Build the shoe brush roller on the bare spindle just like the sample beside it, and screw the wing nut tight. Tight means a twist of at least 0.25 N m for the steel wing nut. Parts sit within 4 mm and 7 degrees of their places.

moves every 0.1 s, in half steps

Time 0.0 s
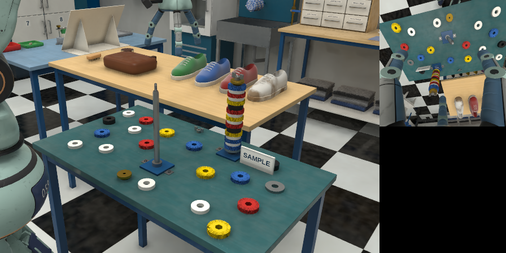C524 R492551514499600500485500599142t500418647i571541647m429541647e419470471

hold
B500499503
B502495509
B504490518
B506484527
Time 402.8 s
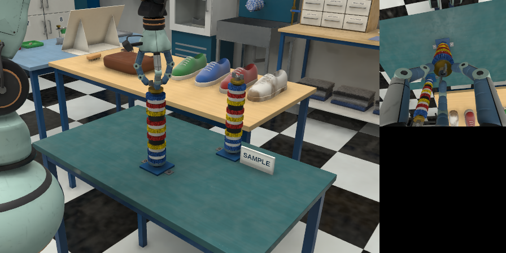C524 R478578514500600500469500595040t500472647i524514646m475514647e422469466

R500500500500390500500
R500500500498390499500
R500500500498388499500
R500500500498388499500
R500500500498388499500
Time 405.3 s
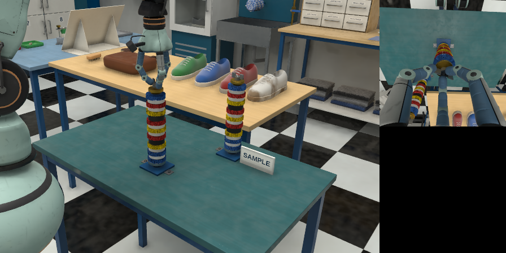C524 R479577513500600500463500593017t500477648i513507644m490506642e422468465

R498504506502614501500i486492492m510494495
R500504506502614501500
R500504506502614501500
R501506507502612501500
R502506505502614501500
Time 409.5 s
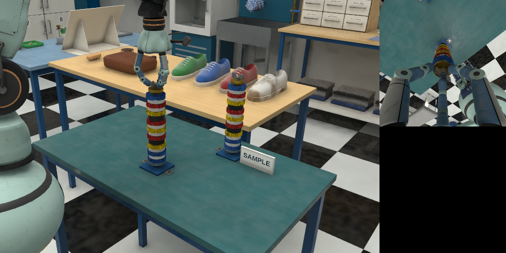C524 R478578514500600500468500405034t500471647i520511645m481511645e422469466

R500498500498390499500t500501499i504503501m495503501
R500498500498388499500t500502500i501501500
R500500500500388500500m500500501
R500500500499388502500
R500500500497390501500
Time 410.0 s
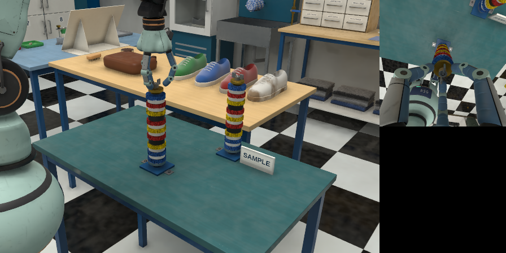C524 R478578514500600500558500418041t500472647i524514646m475514647e422469466

R502500501498388499500
R500500500500388500500
R500500500500388500500
R500500500498388499500
R500500500498388499500
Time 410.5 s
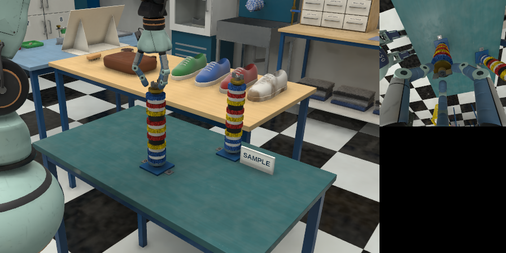C524 R478578514500600500600500509040t500472647i524514646m476514647e422469466

R500500500500388500500
R500500500500390500500
R500500500498388499500
R500500500498388499500
R500500500498388499500
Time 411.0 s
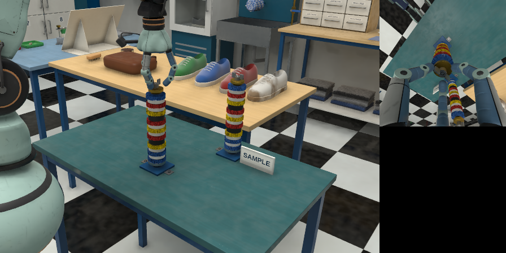C524 R478578514500600500532500595040t500471647i524514646m476514647e422469465

R500500500498388499500
R500500500498388499500
R500500500498388499500
R500500500498390499500
R500500500498388499500
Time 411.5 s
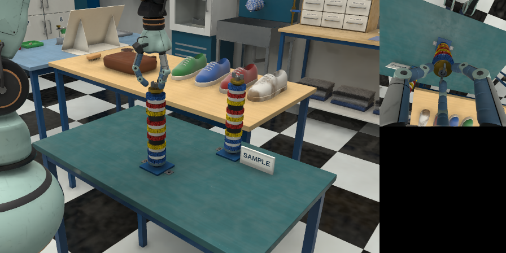C524 R478578514500600500433500574040t500472647i524514646m476514647e422469465

R500500500498390499500
R500500500498390499500
R500500500497390501500
R500500500499388502500
R500500500500394500500
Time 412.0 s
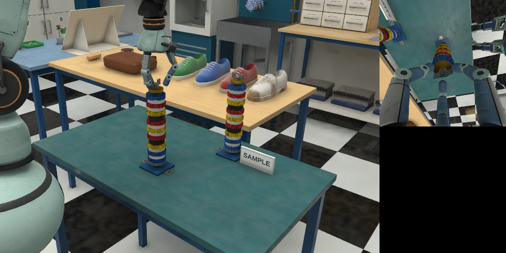C524 R478578514500600500402500480041t500472647i524515646m476514647e422469466

R500500500500434500500
hold
hold
hold
Rt500513500i491494501m511494500
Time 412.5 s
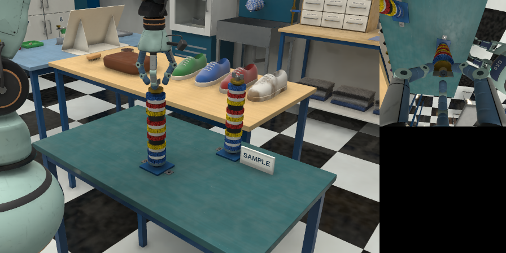C524 R478578514500600500412500453040t500472647i524514646m476514647e422469466

R500500500501502498500
Rt500506500i493495500m507496500
R500500500500510500500t500506498i492496497m507495497
R500500500500546500500t500512495i486492493m513492493
R500500500500586500500t500514494i486492492m514492492
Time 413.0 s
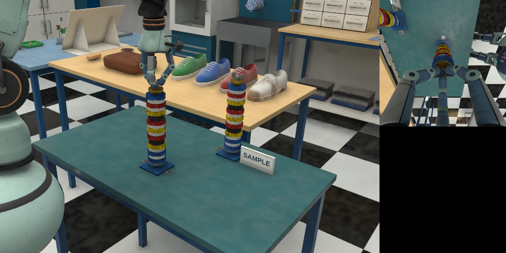C524 R478578514500600500403500475013t500486646i514506646m487508646e422469466

R500498500502604501500t500508497i488495494m512493494
R500498500502610501500t500506497i489498495m510494494
R500498500502612501500i489499495m509494495
R499500502500610500500
R499500502500614500500
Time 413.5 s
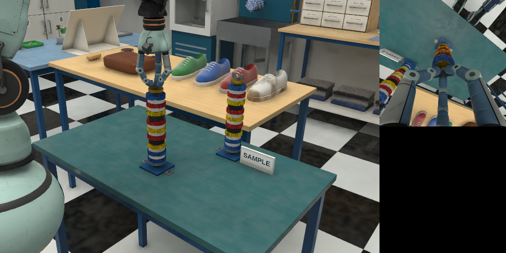C524 R478578514500600500429500571013t500486646i514505646m488507646e422469466

R499498502502614501500t500505498i489500496
R499498502502610501500
R499500502502612501500i489501495
R499500502502612501500m509495495
R501498503502612501500i489502496m508495496
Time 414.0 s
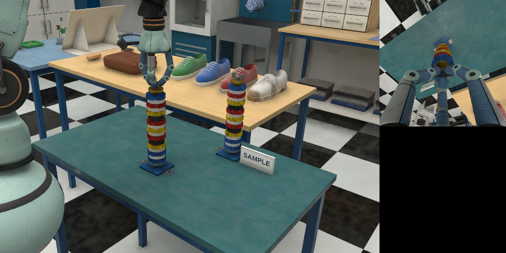C524 R478578513500600500525500597013t500486646i514506645m487507646e422469466

R501498503500612500500
R501498503500614500500m510495495
R502500501503612499500
R502500501503612499500m509496495
R502498501502612501500t500504498
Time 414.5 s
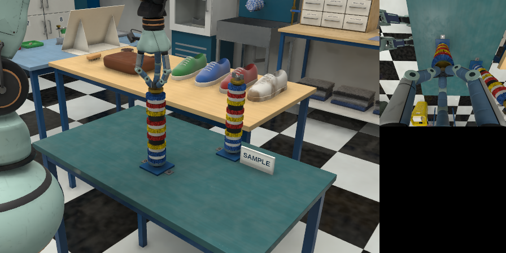C524 R478578514500600500597500526013t500486646i513506646m487507646e422469466

R502498501502614501500i490502496
R502500501502612501500
R502500501501612498500m510495495
R503498499501612498500t500504498i489501496m511494494
R503498499502612501500t500505498i488501496m512494494
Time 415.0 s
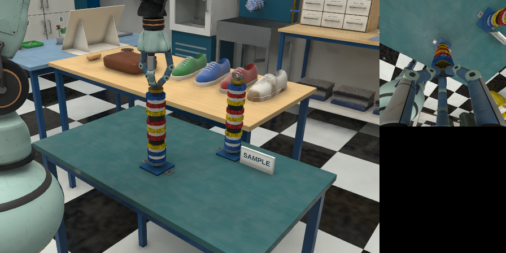C524 R478578514500600500571500429013t500486646i513507646m487507646e422469466

R503500499502612501500i488500495
R501500498500612500500i488501495m512495494
R500498500500612500500i489501496m511496495
R500498500500612500500
R501500498501612498500t500503498i490501496m510496495
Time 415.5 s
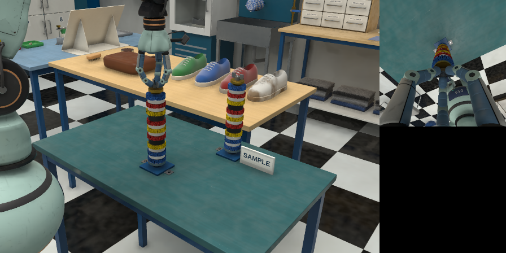C524 R478578514500600500474500403013t500487646i513507646m487508646e422469466

R499500497501604498500t500503499i491501496
R499500497502566501500t500502499m509496496
R500500500500524500500t500503499m510496495
R500498500500504500500
Rt500502499i492501497m509497496
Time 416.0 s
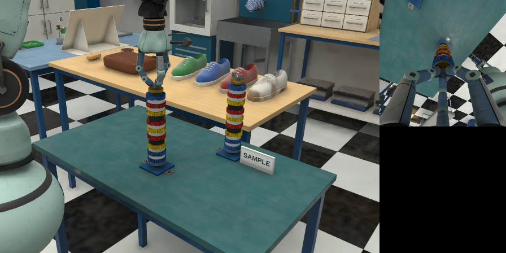C524 R478578514500600500439500421014t500486646i513507646m487508646e422469466

Rt500501500i494501498m507497497
R498500499
Rm508497496
Rt500501499i496500499m504498498
Rt500500499i499500500m500500501
R500500500500498500500t500498500i502501500m498501500
Rt500496500i503503500m496502500
R500500500500474500500t500489500i509507500m491506499
R500500500498432499500t500488500i511508500m491506500
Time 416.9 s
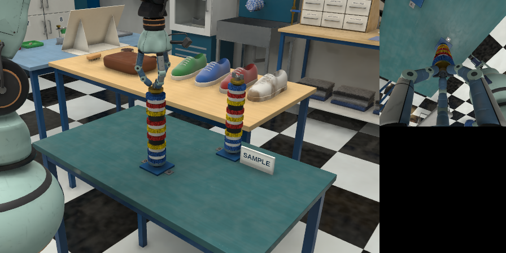C524 R478578514500600500445500416024t500480646i518510646m482510646e422469466

R500500500498402499500t500492500i507505500m493504500
R500500500498392499500
R500498500500388500500
R500498500500388500500
R500500500498388499500
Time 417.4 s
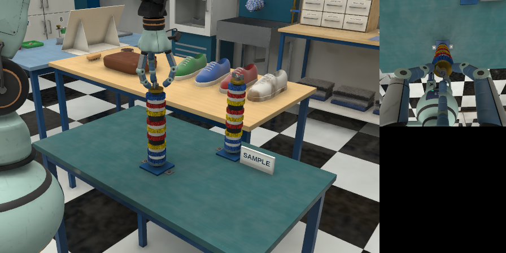C524 R478578514500600500539500408041t500472646i525514646m476514646e422469465

R500500500498388499500
R500500500497388501500
R500500500497388501500
R500500500500388500500m501500500
R500500500500388500500
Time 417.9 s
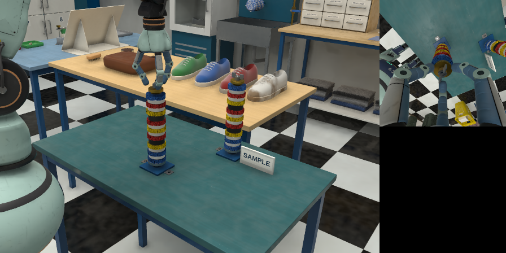C524 R478578514500600500599500488041t500472646i525514646m475514646e422469466

R501500498500388500500
R500500500498388499500
R500500500498390499500
R500500500498388499500
R500500500498390499500
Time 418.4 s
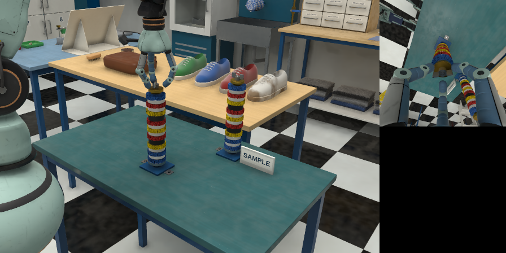C524 R478578514500600500559500580041t500472646i525515646m476514646e422469465

R500500500498390499500
R500500500497388501500
R502500501497386501500
R502500501500386500500
R500500500500388500500
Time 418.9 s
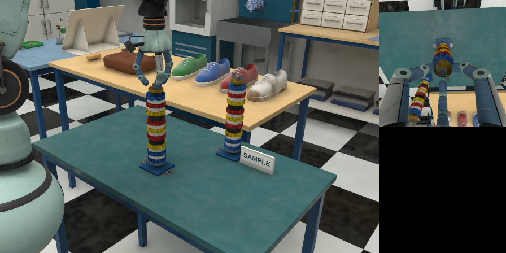C524 R478578514500600500460500592041t500472646i525515646m476514646e422469466

R498498499498390499500
R500500500498388499500
R500500500498388499500
R500500500500390500500
R500500500500388500500
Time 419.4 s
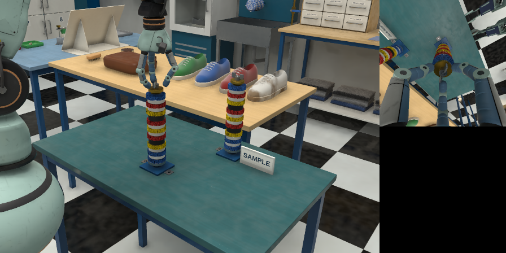C524 R478578514500600500402500522041t500472646i525515646m476514646e422469466

R500500500498388499500
R500500500498414499500
R500500500500458500500
Ri499499500
Ri499499500
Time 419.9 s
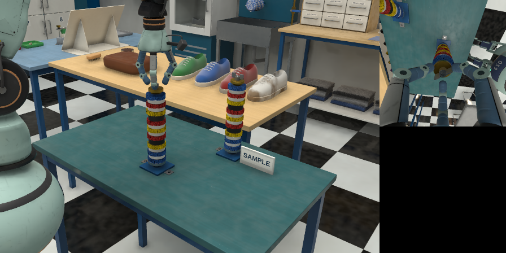C524 R478578514500600500412500453041t500472646i525515646m476514646e422469466

hold
Rt500511500m510494500
R500500500500502500500i501500500
Rt500510500m510494500
R500500500500502500500t500499499i495497499m501499498
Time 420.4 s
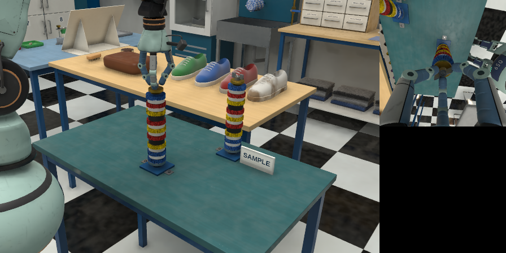C524 R478578514500600500411500454026t500483646i525515646m485508647e422469466

R500500500500526500500t500507496i483490495m510494494
R500500500500568500500t500513493i476486490m517491489
R499500502502598501500t500514494i476487489m517490490
R500500504502610501500t500509496
R502502505500612500500
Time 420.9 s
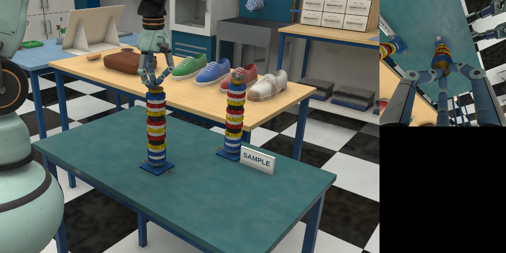C524 R478577513500600500403500526015t500491642i522509646m489507643e422468465

R503502503500614500500m514492492
R505502504500612500500
R506502502502614501500
R506502502502612501500
R504502502502614501500
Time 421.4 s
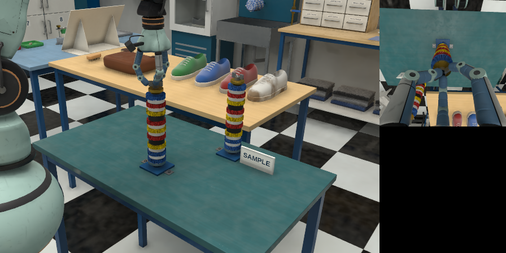C524 R478577514500600500464500593015t500491642i523509647m490507644e422468465

R504502500500614500500
R504504500500612500500
R504504500502612501500
R503504497502614501500
R503504497502614501500
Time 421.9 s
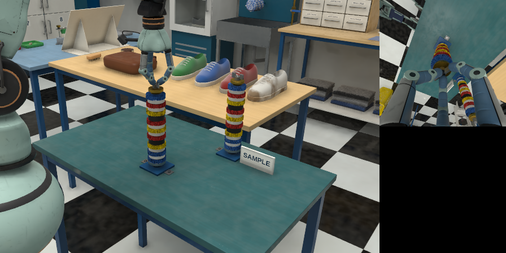C524 R478577514500600500571500571015t500491642i522509647m490507644e422469466

R503504497502614501500
R502504496502612501500
R502504496502614501500
R499504497502614501500
R499504497502612501500
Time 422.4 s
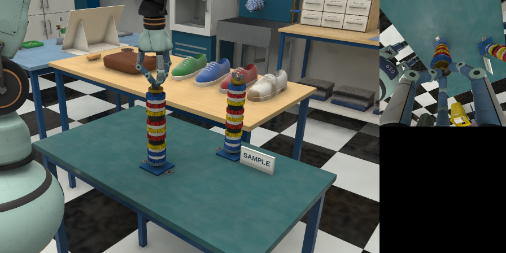C524 R478577514500600500596500474015t500490642i522509647m489506644e422469466

R499504497500612500500
R498504499500612500500
R496504498502612501500
R496504498503614499500
R497504501501614498500
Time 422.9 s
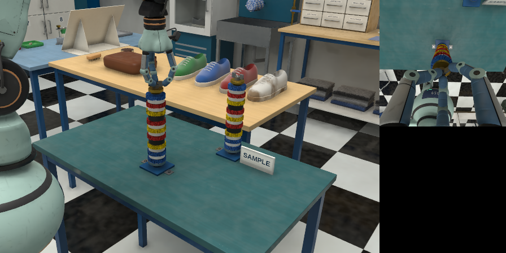C524 R479577513500600500536500407015t500490642i522509647m489506644e422469465

R497504503500614500500
R497504503502614501500
R498504504502614501500
R498504504500588500500
R498504504501542498500
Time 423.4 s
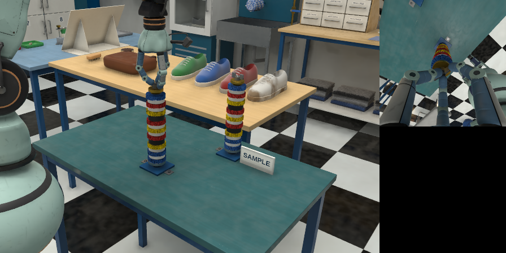C524 R478578513499600500440500420015t500491642i522509647m490507644e422469466

hold
R500504504498502499500
hold
R500504504500500500500
hold
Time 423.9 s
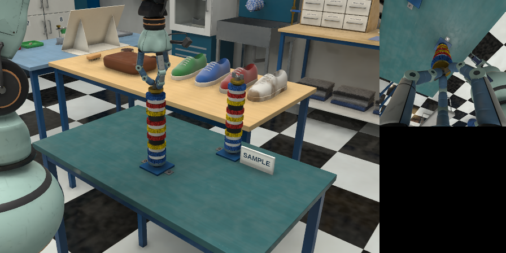C524 R478578513500600500438500421015t500491642i522509647m490507644e422469465

hold
R499500502
hold
hold
hold
R500500500
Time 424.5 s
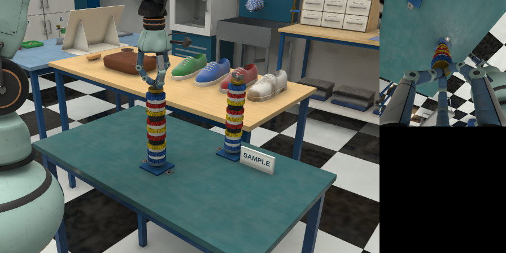C524 R478577513500600500438500421015t500490642i522509647m489506644e422468465

hold
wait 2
R500502504t500505498i484493493m510495494
R500504506498498499500t500501499i495498498m503499498
Rt500498500i501500500m499500500
R500504504500490500500t500496500i503501499m497501500
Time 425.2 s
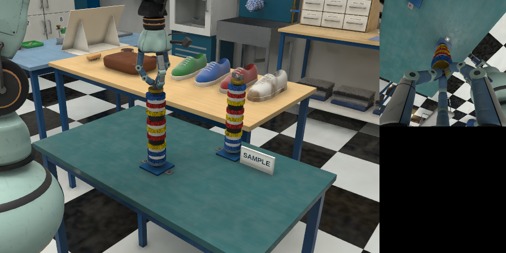C524 R478578513500600500439500421016t500491642i524510647m489507643e422469465

R500502504500454500500t500492501i503502499m493503501
R499502502498416499500t500484504i504504499m487506502
R500502500498396499500t500486504i504505500m487507503
R501500498500390500500i500503500m493504502
R500500500500388500500i497500500
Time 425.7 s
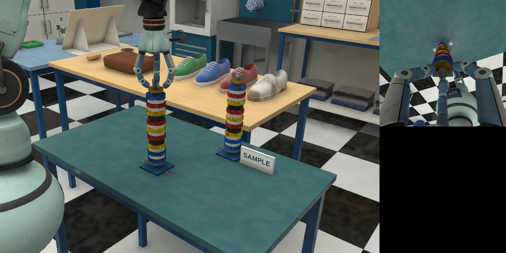C524 R478578514500600500508500400041t500474646i528515646m476513646e422469466

R500500500498388499500i496499500
R500500500498390499500
R500500500500390500500
R501500498500390500500
R501500498498390499500
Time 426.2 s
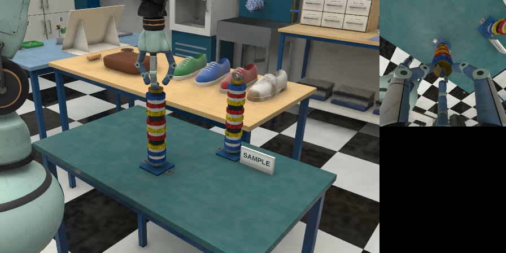C524 R478578514500600500590500457040t500472646i524514646m476513646e422469465

R500500500498390499500
R499500502497388501500
R500500500497390501500m500501500
R500500500500388500500
R500498500500390500500
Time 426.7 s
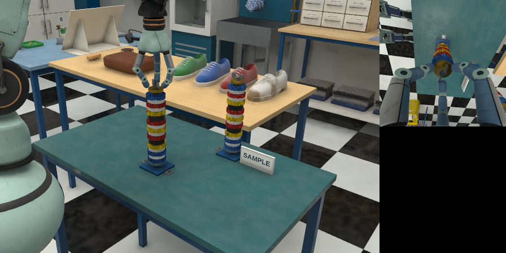C524 R478578514500600500583500556040t500472646i524514646m476514647e422469466

R500498500498388499500
R500500500498388499500
R500502500498390499500
R500500500498390499500
R500500500500390500500
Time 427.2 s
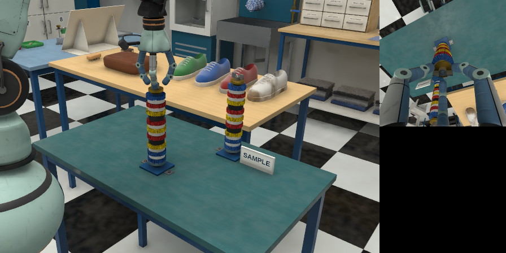C524 R478578514500600500494500600040t500472646i524514646m475514647e422469466

R500500500500388500500
R500500500498390499500
R500500500498388499500
R500500500498388499500
R500500500498390499500
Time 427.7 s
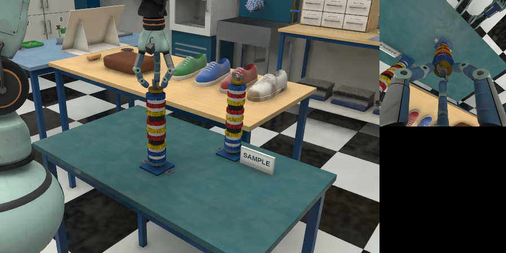C524 R478578514500600500416500554041t500472646i524514646m475514647e422469465

R500500500498390499500
R500500500498390499500
R500498500500396500500
R500498500500436500500
R500500500500476500500
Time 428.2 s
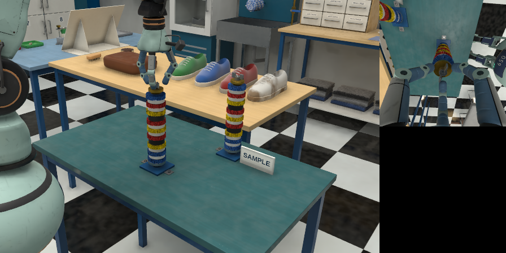C524 R478577514500600500408500461041t500472646i524514646m475515647e422468465

hold
hold
R500500500500502500500t500505500i495497500m505497500
R500500500500504500500t500511500i490494500m510494500
Rt500511500i490494500m510494500
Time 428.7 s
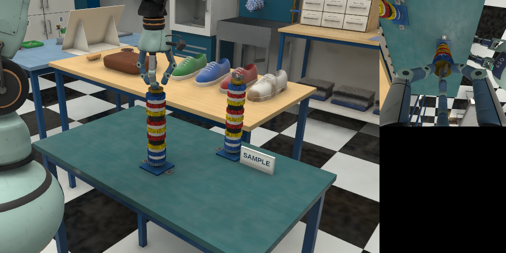C524 R478578514500600500409500458031t500478646i520512647m479512647e422469465

R500500500500510500500t500502500i497498499m504498499
R500500500500544500500t500507497i490494495m511493495
R502500501500580500500t500513494i484490491m517489490
R502500501500600500500t500516493i481489490m520486488
R502500501502608501500t500508497i490494495m509491494
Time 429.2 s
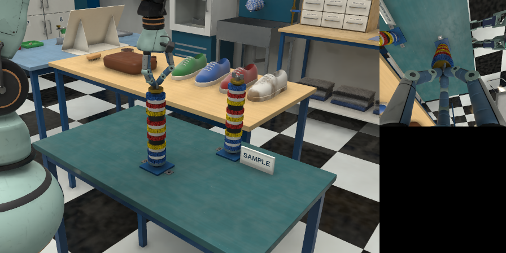C524 R478577513500600500400500497006t500490643i509505643m492509643e422469465

R504502502502610501500m507491495
R504502502502608501500t500505497i489495494m508491494
R502504501500608500500
R503504499500608500500t500504498i491496495m506492495
R503504499502608501500t500503499i492497496m505492496
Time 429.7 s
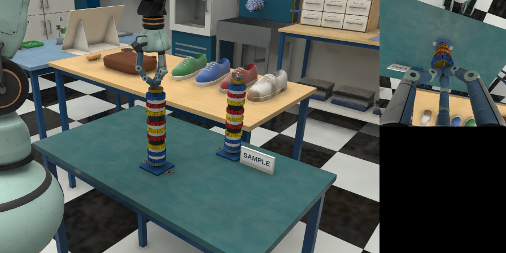C524 R478577514500600500452500588005t500490643i510504644m493509643e422469466

R503504499502608501500i493497496m504493496
R503504499500608500500t500502499
R501504498500608500500m503493497
R501504498502608501500i494498497
R501504498502606501500
